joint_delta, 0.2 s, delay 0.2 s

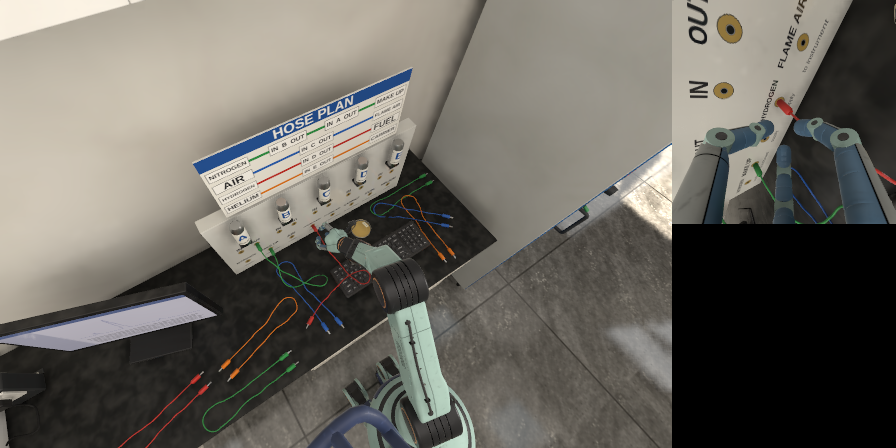R joints 14 35 108 134 27 45, 635 -82 117, 76 13 -64, -65 16 -74, 28, tips 0 -22 146, 19 11 147, -19 11 146. Torso joints 268. Base. Camera 168 169 1216, 39 -26 -89, -54 -84 1

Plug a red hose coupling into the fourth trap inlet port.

R509489510454511524501t500500500i499500500m499500501
